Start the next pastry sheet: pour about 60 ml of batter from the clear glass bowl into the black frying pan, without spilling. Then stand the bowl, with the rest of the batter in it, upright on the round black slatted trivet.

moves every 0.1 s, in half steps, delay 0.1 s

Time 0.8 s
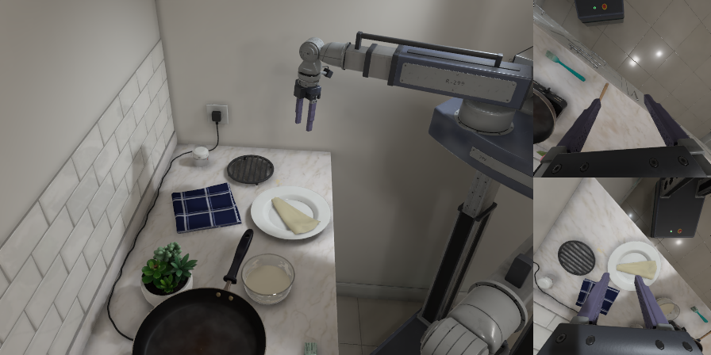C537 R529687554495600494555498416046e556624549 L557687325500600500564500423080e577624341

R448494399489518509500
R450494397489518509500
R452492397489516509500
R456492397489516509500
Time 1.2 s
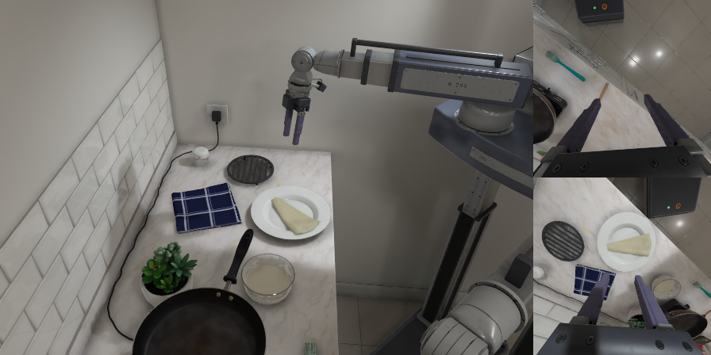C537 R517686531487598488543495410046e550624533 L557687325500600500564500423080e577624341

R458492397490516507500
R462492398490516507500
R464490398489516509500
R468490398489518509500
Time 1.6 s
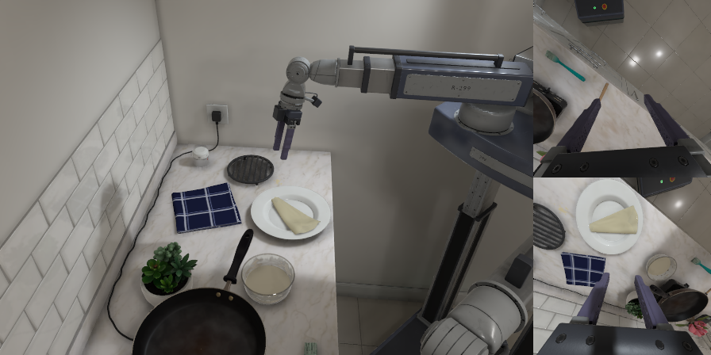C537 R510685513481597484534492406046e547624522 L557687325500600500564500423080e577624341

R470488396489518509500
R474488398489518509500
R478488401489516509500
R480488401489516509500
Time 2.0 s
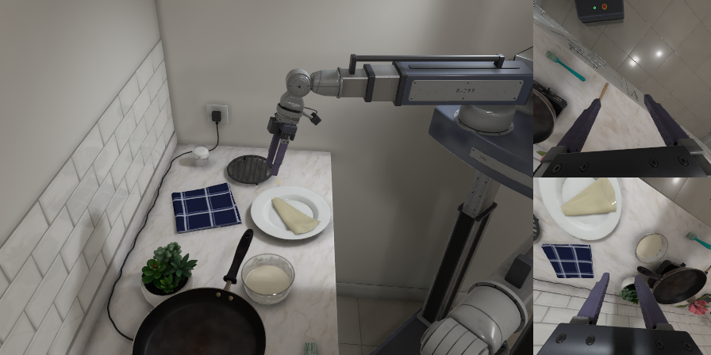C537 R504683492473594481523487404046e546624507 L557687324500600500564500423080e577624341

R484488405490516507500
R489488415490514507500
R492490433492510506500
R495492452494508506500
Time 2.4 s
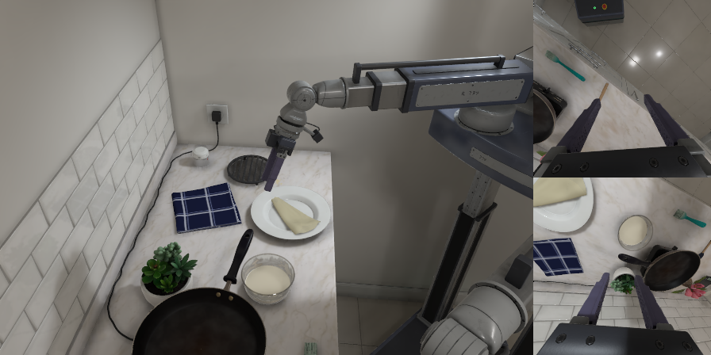C537 R500681473466591478513481403046e547624491 L557687324500600500564500423080e577624341

R498494474
hold
hold
R502498500
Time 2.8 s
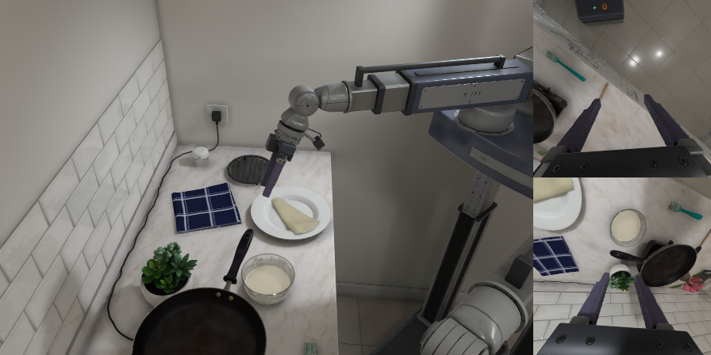C537 R500681469464590477511480403046e547624488 L557687324500600500564500423080e577624341

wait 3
R502498502
hold
hold
R502498500
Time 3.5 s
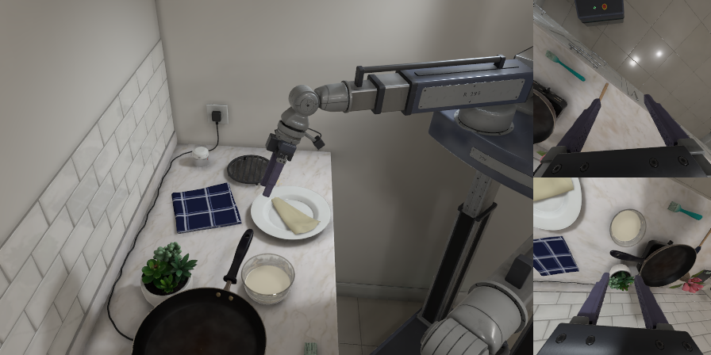C537 R500681469464590477511480403046e547624489 L557687324500600500564500423080e577624341

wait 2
L502498500
R502504500e500506500 L502504500e500506500
R502514500e502518500 L502514500e500518500
R502528500e500530500 L502528500e500530500
R502540500e500540498 L500540500e500540500
R502550500e498548498 L500550500e500548500
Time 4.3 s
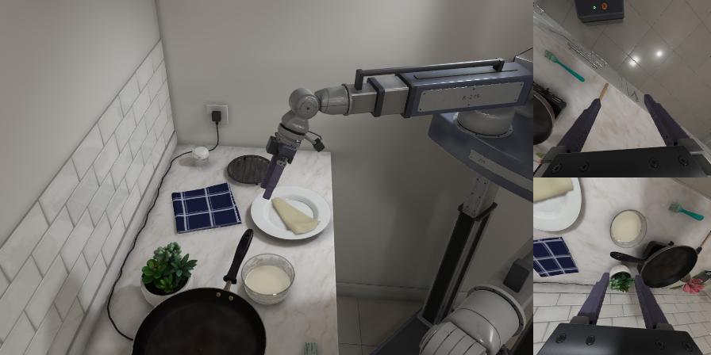C537 R500685469464590477511480403046e547629489 L557691324500600500564500423080e577629341

R500558500e494548496 L500558500e500548500
R500560500e492548496 L502560500e500548500
R502556500e496548498 L502558500e500548500
R502556500e500548498 L502560500e500548500
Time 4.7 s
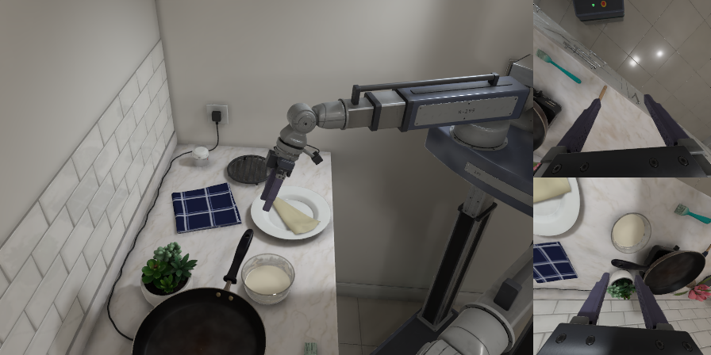C537 R500696469465591478511481402046e546640488 L557701324500600500564500423080e577640341

R502554500e500548500 L502558500e500548500
R502554500e500548500 L502558500e500548500
R502556500e498548500 L502560500e500548500
R500556500e498548498 L502558500e500548500
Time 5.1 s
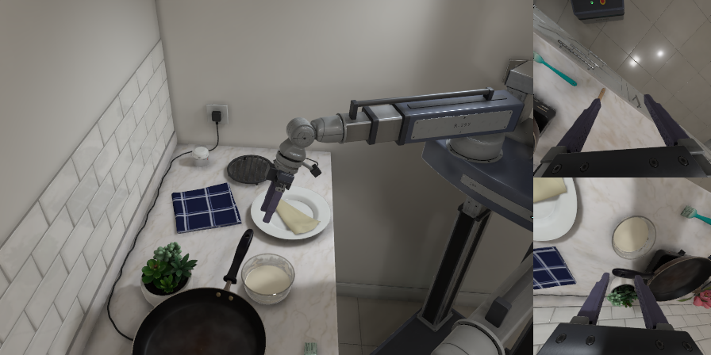C537 R500706469465591478511481403046e546650488 L557711324500600500564500423080e577650341

R500556500e498548498 L500560500e500548500
R502554500e500546500 L500558500e500546500
R502554500e500548500 L500558500e500548500
R502554500e500546500 L502558500e500546500
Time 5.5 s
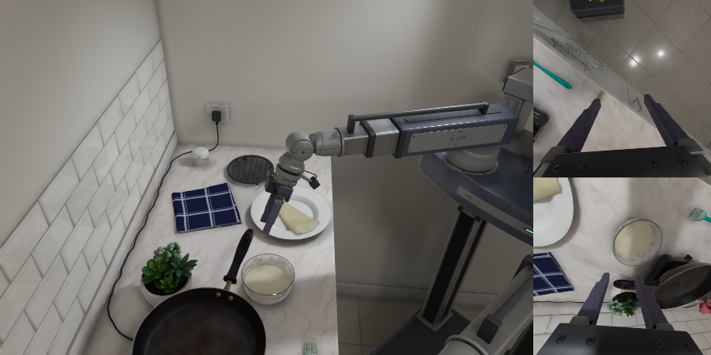C537 R500716469465591478511481403046e546660488 L557721324500600500564500423080e577660340

R502554502e500548500 L502558500e500548500
R502554502e500548500 L502558500e500548500
R500550500e500548500 L502554500e500548500
R500542500e506548502 L502546500e500548500
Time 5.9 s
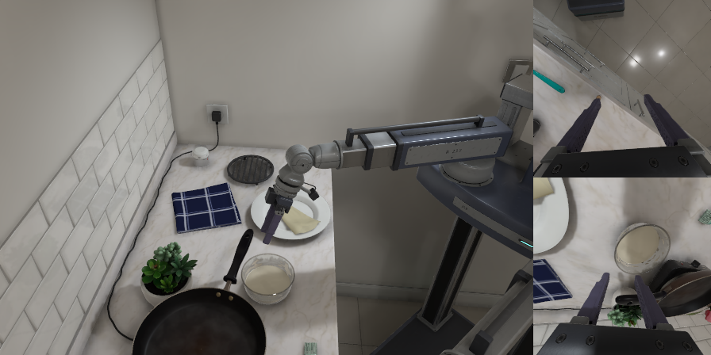C537 R500724469465591478511481403046e547667488 L557730324500600500564500423080e577667340

R502530500e506534502 L502532500e500534500
Re504516500 L500514500
R502500500
hold
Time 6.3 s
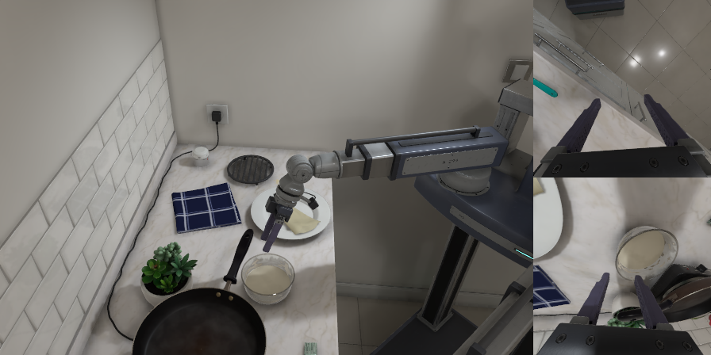C537 R500731469464590477511480403046e547674489 L557737324500600500564500423080e577674340

hold
hold
R500504500e500506500 L502504502e502506500
R500518500e500520500 L502518502e502520500
R502536500e498536498 L502536500e500536500
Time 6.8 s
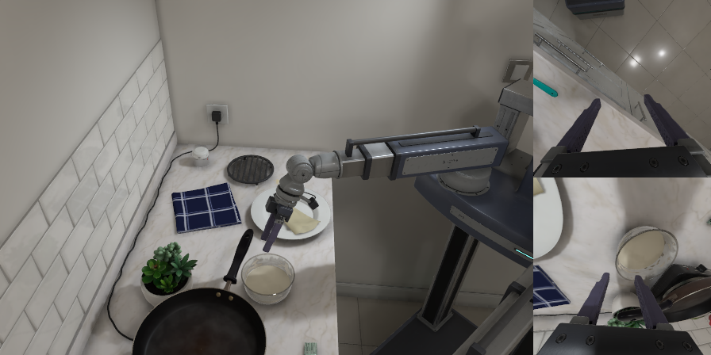C537 R500732469464590477511480403046e547676489 L557738324500600500564500423080e577676341

R502550500e498546498 L500550500e500546500
R502558500e494550496 L500558500e500550500
R500556500e494548496 L502556500e500548500
R500548500e500546500 L502550500e500546500
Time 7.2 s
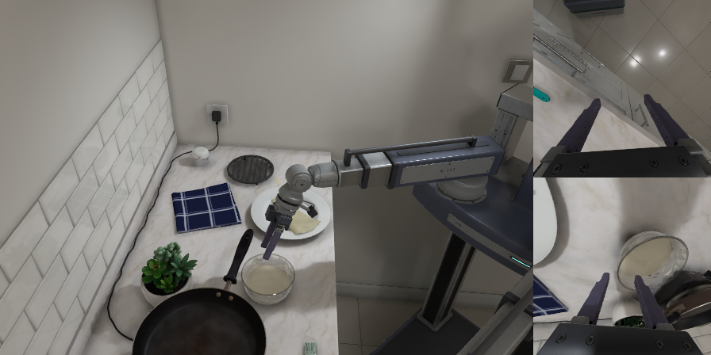C537 R500740469465591478511480403046e547683488 L557746325500600500564500423080e577683341

R502534500e506540502 L502538500e500540500
R502516500
hold
hold
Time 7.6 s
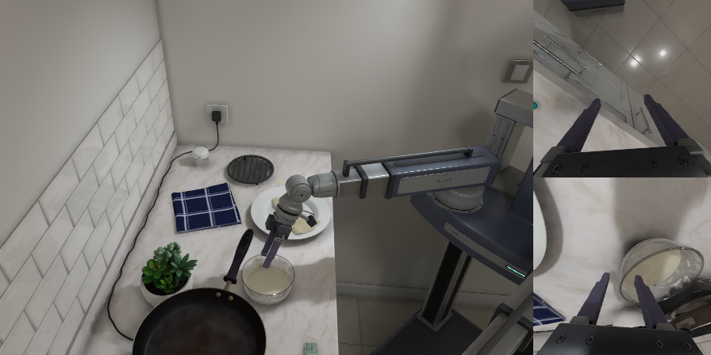C537 R500748469464590477511480403046e547691488 L557754324500600500564500423080e577691341

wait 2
R502498500500500500460
R502498500500500500460
R500498500500500500460
hold
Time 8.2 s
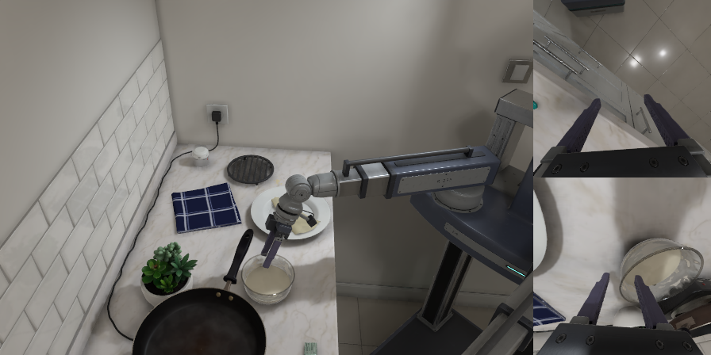C537 R500747469464590477511480403042e547690488 L557753325500600500564500423080e577690341

R500498500500500500463
hold
hold
hold
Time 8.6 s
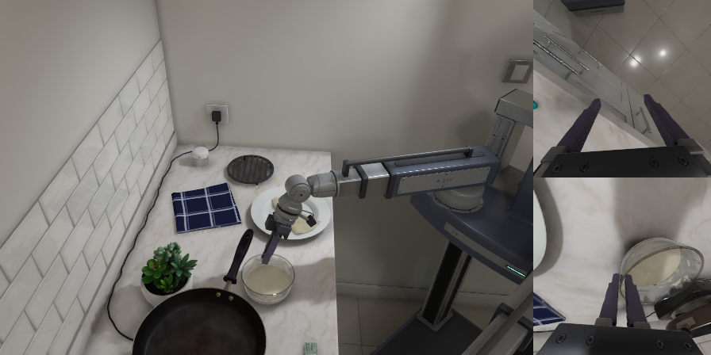C537 R500747469464590477511480403006e547690488 L557753325500600500564500423080e577690341

R502498500
hold
hold
hold
